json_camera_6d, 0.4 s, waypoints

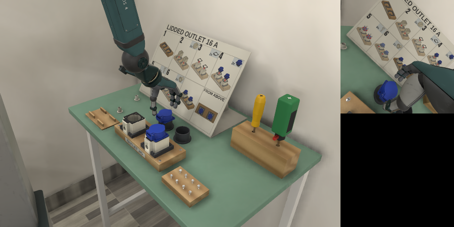R -19 -20 1014, 0 85 53, 77 -34 54, 66, tips 16 6 125, 24 87 125, 7 87 126. Base. Camera 608, 1 -84 -54
{"arm": {"position": [-0.019, -0.020, 1.014], "rotation": [-0.639, -0.413, 0.649, 0.769, -0.339, 0.541], "gripper": 0.066, "thumb": [0.016, 0.006, 0.125], "index": [0.024, 0.087, 0.125], "middle": [0.007, 0.087, 0.126]}, "base": [0.000, 0.000, 0.000]}

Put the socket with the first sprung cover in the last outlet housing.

{"arm": {"position": [-0.019, 0.002, 1.028], "rotation": [-0.624, -0.429, 0.653, 0.781, -0.329, 0.531], "gripper": 0.066, "thumb": [0.016, 0.006, 0.125], "index": [0.024, 0.087, 0.125], "middle": [0.007, 0.087, 0.126]}, "base": [0.000, 0.000, 0.000]}
